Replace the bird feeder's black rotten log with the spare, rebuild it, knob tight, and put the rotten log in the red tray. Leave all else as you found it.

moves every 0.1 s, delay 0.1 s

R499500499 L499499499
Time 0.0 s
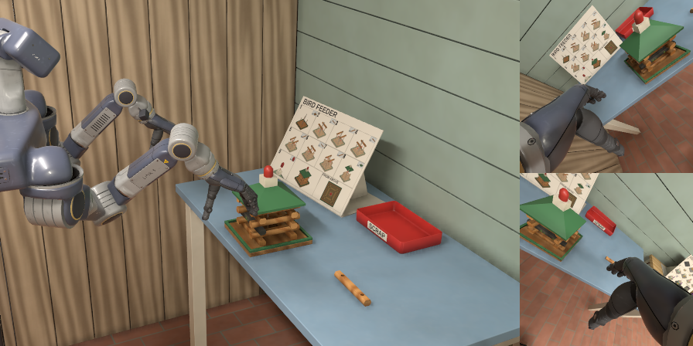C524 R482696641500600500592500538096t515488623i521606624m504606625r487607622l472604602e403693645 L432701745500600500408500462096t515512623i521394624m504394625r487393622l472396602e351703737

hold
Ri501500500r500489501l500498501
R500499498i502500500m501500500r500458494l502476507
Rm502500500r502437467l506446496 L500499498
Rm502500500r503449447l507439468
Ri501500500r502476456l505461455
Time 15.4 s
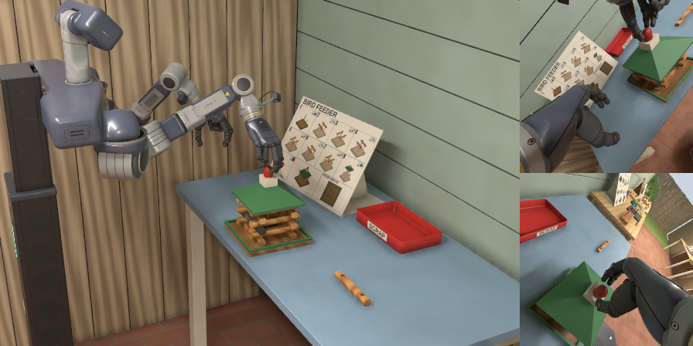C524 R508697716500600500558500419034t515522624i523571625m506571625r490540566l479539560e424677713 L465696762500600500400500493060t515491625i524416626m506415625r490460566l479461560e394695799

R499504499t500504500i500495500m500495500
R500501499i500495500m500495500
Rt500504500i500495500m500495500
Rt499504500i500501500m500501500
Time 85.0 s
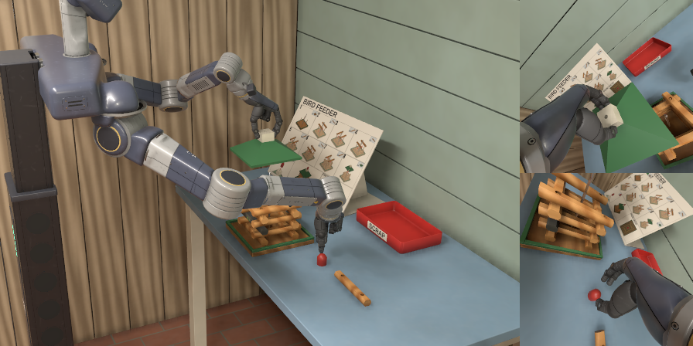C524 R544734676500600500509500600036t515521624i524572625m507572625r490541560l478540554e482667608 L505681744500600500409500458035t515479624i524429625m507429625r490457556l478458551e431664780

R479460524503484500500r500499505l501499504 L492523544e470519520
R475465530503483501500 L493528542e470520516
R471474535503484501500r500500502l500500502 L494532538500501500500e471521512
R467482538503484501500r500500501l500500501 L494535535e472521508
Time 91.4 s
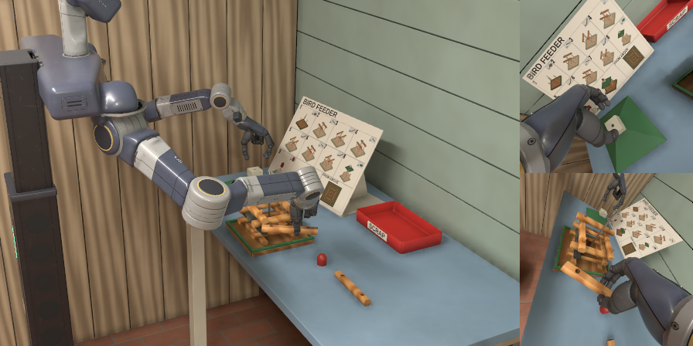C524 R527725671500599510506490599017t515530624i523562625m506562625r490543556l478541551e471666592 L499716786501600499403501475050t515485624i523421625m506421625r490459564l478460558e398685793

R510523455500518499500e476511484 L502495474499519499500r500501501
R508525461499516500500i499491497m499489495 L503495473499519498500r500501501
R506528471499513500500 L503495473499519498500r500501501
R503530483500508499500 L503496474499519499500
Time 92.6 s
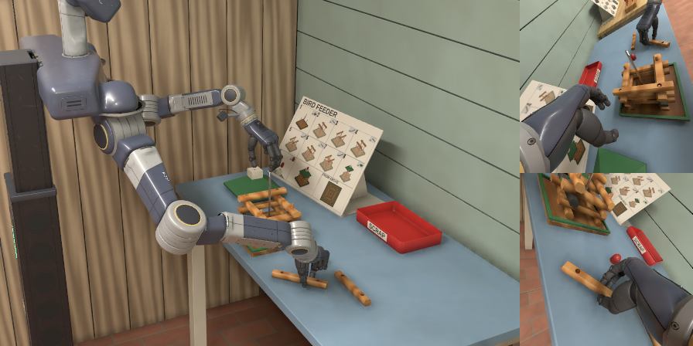C524 R533749649504600509535490593017t515530624i523562625m506562625r490543556l478541551e458678587 L505711749504600494420507560050t515485624i523421625m506421625r490460566l478461559e411680790

L502495473499519499500
L503496474499518499500
L503496475499518499500
Rt500521492i499492497 L502498477499518499500
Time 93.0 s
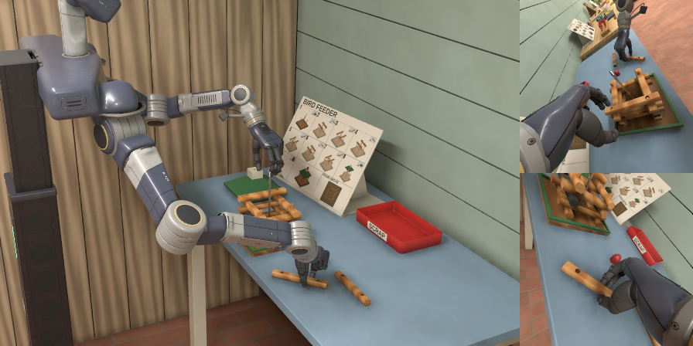C524 R533749649504600509535490593017t515530624i523562625m506562625r490543556l478541551e458678587 L506709738504600492440509580050t515485624i523421625m506421625r490460566l478461559e419678785

L502502479499517498500
L502508484500513499500
L501513488500508499500e508499492
L500516493
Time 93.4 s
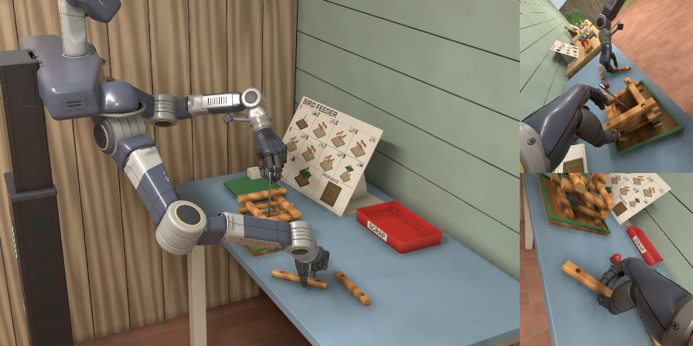C524 R533749649503600509535490593017t515531624i524563625m506562625r490543556l478541551e458678587 L508711731504600491457510590050t515485624i523421625m506421625r490460566l478461559e424677781

L499517497
L499511499
hold
hold
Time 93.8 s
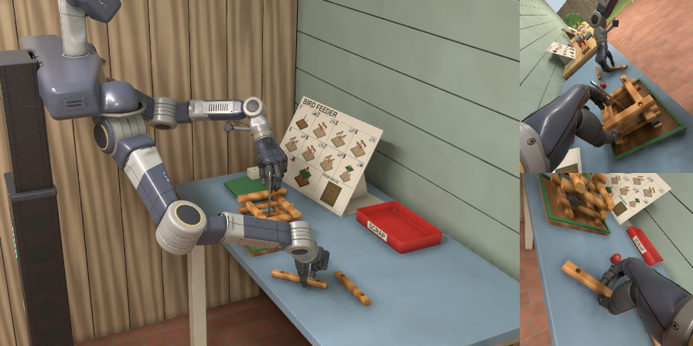C524 R533749649503600509535490593017t515531624i524563625m506562625r490543556l478541551e458678587 L508717729504599491458510590050t515485624i523421625m506421625r490460566l478461559e424679779

hold
L498505502t500495500i500505500m500505500
L498512503
L499514502t500495500i500505500m500505500
L499511500500501500500t500496500i500505500m500505500
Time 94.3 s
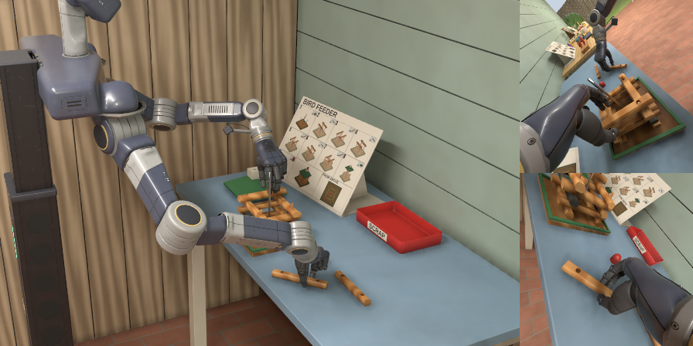C524 R533749649503600509535490593017t515531624i524563625m506562625r490543556l478541551e458678587 L508721730504599491458510590041t515482624i523425625m506425625r490460566l478461559e424680778

L499506499t500496500i500505500m500505500
Li500505500m500505500
Lt500496500i500505500m500505500
Rt499521493i499492498m500488495 Lt500496500i500505500m500505500
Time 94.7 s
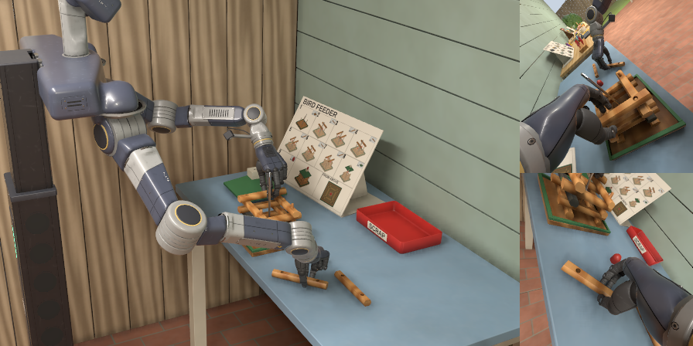C524 R533749649503600509535490593017t515531624i524563625m506562625r490543556l478541551e458678587 L508723729504599491459510591033t515478624i523430626m506430625r490460566l478461559e424681778

Lt500496500i500505500m500505500
Lt500496500i500506500m500505500
Lt500496500i500505500m500505500
Lt500496500i500506500m500505500
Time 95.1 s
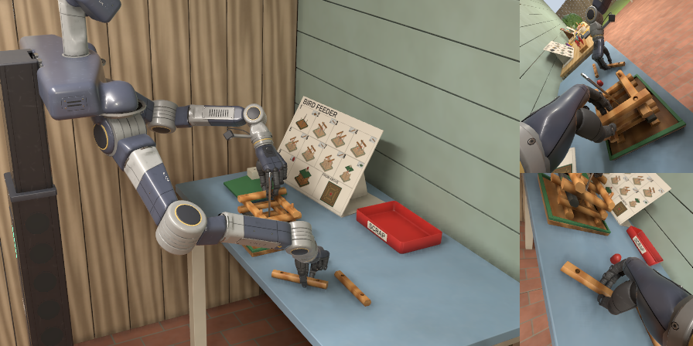C524 R533749649503600509535490593017t515531624i524562625m507562625r490543556l478541551e458678587 L508723729504599491459510591021t515473624i523437626m506437625r490460566l478461559e424681778

Lt500499500i500502500m500501500
Lt500491498i499505498m500503498r500500499
Lt501483494i499508496m500507496r500500497l501500497
Lt502478493i498511496m499509496
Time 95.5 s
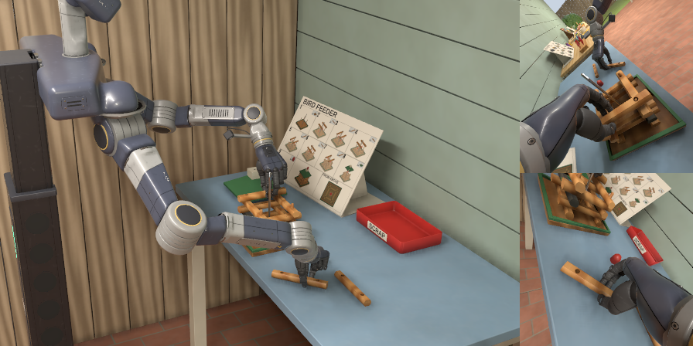C524 R533749649503600509535490593017t515531624i524562625m507562625r490543556l478541551e458678587 L508723729504599491459510591018t515472625i523439626m506439625r490460565l478461559e424681778

Lm499509496r500500497
Lt502479493i498512496m499510496r500500497l501500498
Ll500500498
Lr500500497l500500498
L499498501500500501500r500500497l500500498
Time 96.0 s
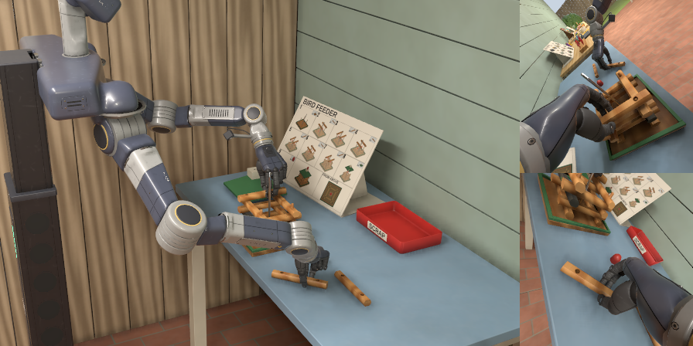C524 R533749649503600509535490593017t515531624i524562625m507562625r490543556l478541551e458678587 L508723729504599491459510591017t515471624i523439625m506439625r490460561l479460555e424681778

L499495501499500502500
L499492501r500499498l500499498
Rm499487494 L499490501
L499489500
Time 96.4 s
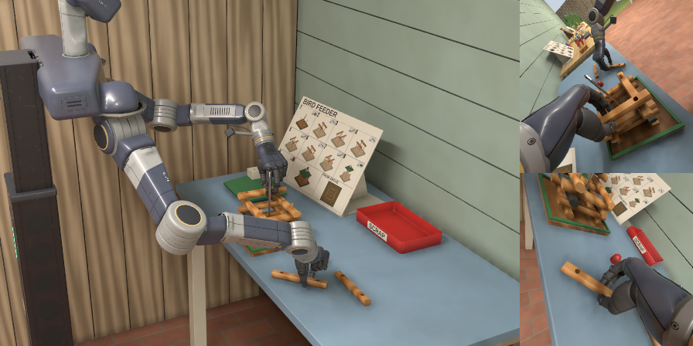C524 R533749649503600509535490593017t515531624i524562625m507562625r490543556l478541551e458678587 L508720729502599490459510590017t515471624i524439625m506439625r491460558l479460552e425680778

L498489500r499499499l500499499
L498493500
L499497501
Lr500498499
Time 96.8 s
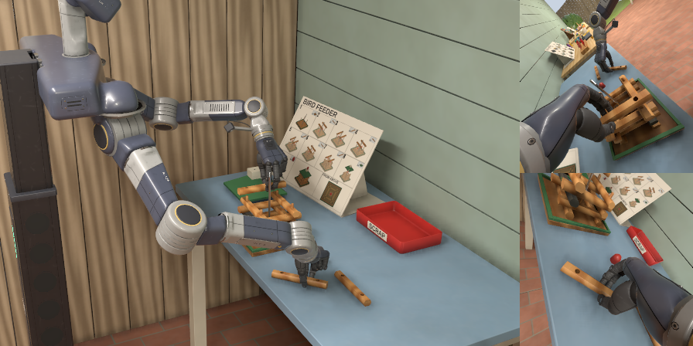C524 R533749649503600509535490593017t515531624i524562625m507562625r490543556l478541551e458678587 L508717729502599490459510590017t515471624i524439625m506439625r490459557l478459551e425679778

hold
hold
hold
Rt500511497i500496499m499493497 L498493502
Rt500499500i500499500m500499500 L498487505
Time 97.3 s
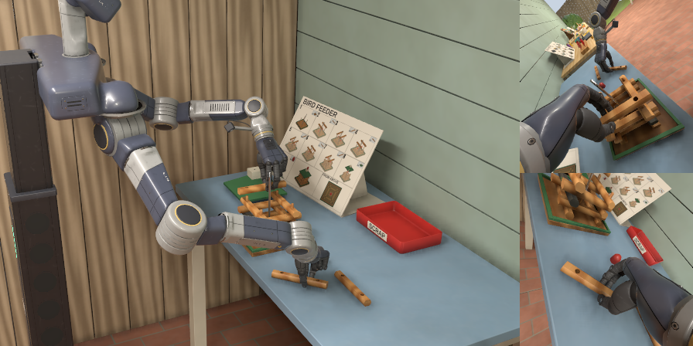C524 R533749649503600509535490593017t515531624i524562625m507562625r490543556l478541551e458678587 L508717730502599490459510590017t515471624i524439625m506439625r490457556l478459551e425679778

Rt500498500i500502500m500501500 L496487513500498500500e497493509
R499499500t500497500i500503500m500503500 L493491521500496500500
R498493500t500496500i500504500m500503500 L489497532500495500500
R498483501t500491501i500508500m500508500r500499502l500499501 L487502539500494500500
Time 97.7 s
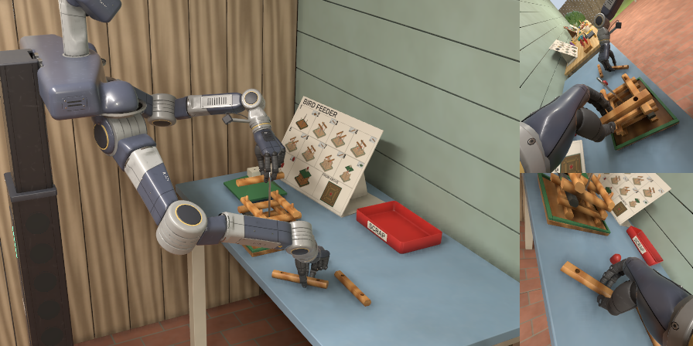C524 R533748649503600509535490593023t515528624i524566625m506565625r490543556l478541551e458678587 L505713739503599490454510588017t515471624i524439625m506439625r490457556l478459551e421678784

R498471503t500493500m500508500r500497503l500498505 L488511537501494499500
R498464506500501500500r500498506l500499504 L490521530501494499500
R497466515500505501500m500502500r500499504l500499503e505479492 L492533522500493500500e483514502
R496472525499509501500r500500503l501499504e510475495 L494542516500493500500e485516498
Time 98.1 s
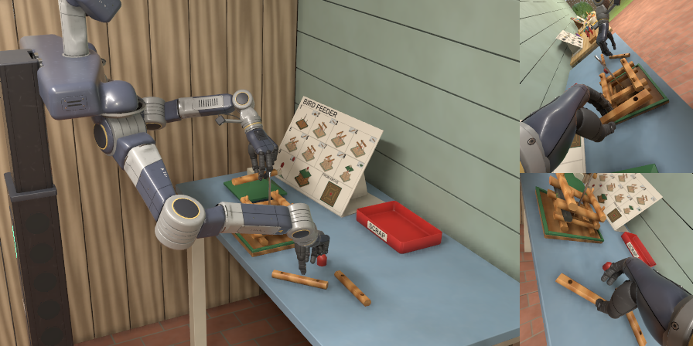C524 R532735652503600509539490592037t515521624i524573625m506573625r490540561l478540555e459671583 L501722752504599491446510583017t515471624i524439625m506439625r490457556l478459551e412683787

R494477536499513501500r500500502l501499504e516472500 L495547513501493500500e487518494
R493479544499515501500r500500502l501500504 L496547511501493499500e489518491
R492480548499516501500r500500502 L497540508500495499500e493514491
R491481548499516502500r500500502e527481519 L497531505
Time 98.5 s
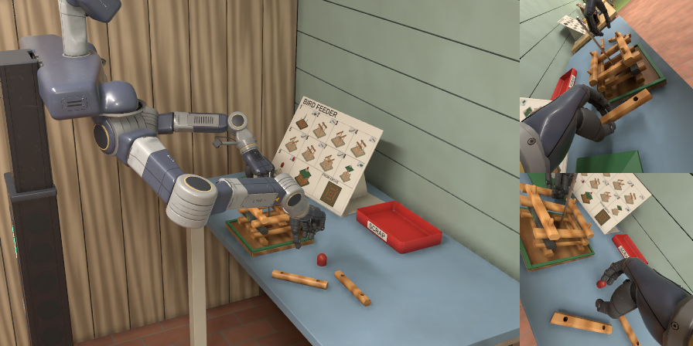C524 R530726667504600506555493583037t515521624i524573625m506573625r490540564l479539559e465660584 L500740756506600492438510578017t515471624i524439625m506439625r490457556l478459551e407689785

R491481548499516502500r500500502e525498525 L498522502
R492481547499517502500e527501532 L499514500
R493480548499517501500e529498538 L499506499
R493480548499517501500e529498544
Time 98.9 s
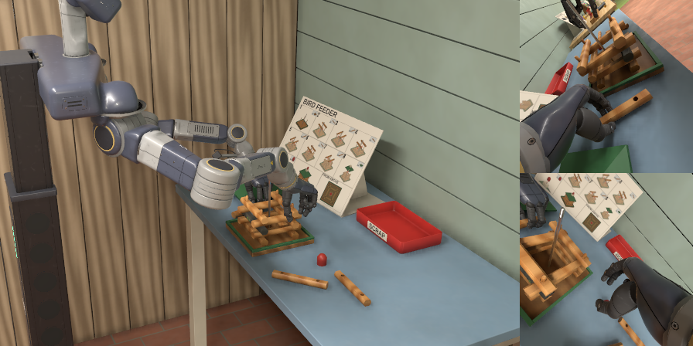C524 R527717691502600503575496566037t515521624i524573625m506573625r490540566l479539560e479654598 L500749757506599492438510578017t515471624i524439625m506439625r490457556l478459551e407692782

R493481547498517501500e527498548
R493483545498516501500e524495551
R494491536499514501500e517497544
R495500525500511501500e510502533
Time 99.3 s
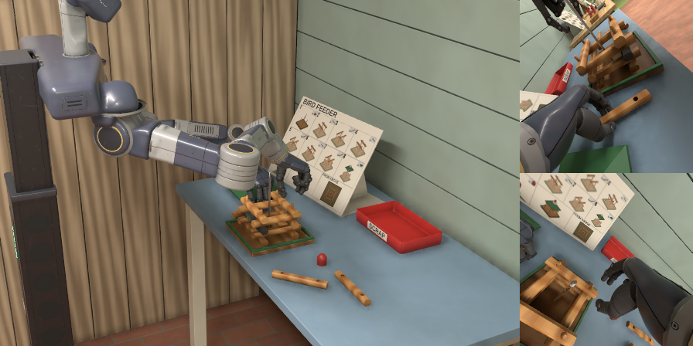C524 R524711708501600501587499549037t515521624i524573625m506573625r490540566l479539560e488653614 L500749757506600492438510578017t515471624i524439625m506439625r490457556l478459551e407692782

R496513515e505507523
R498524508500502500500
R499525503
R499519501
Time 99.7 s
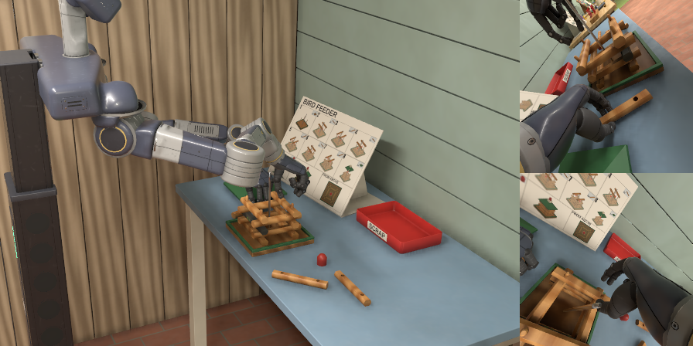C524 R523719714500600500591500541037t515521624i524573625m506573625r490540566l479539560e490657625 L500749757506600492438510578017t515471624i524439625m506439625r490457556l478459551e407692782

R498511500
hold
hold
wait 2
R501505500500499500500t500502501i500496500m500497500
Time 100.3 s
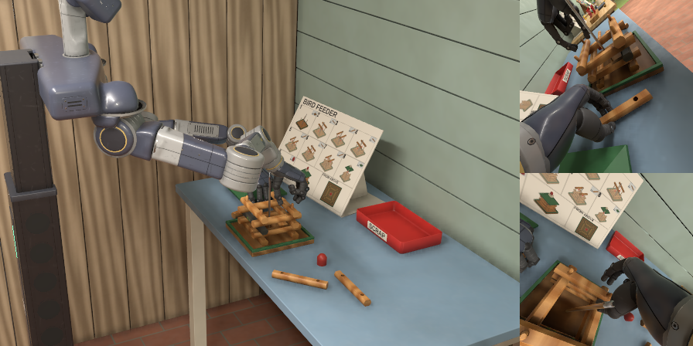C524 R523722715500600500591500542037t515521624i524573625m506573625r490540566l479539560e490659625 L500749757506600492438510578017t515471624i524439625m506439625r490457556l478459551e407692782

R501511500t500504501i500494500m500495500
R500512500m500495500
R499510500t500505500i500494500m500495500
R499506500t500506500i500494500m500495500
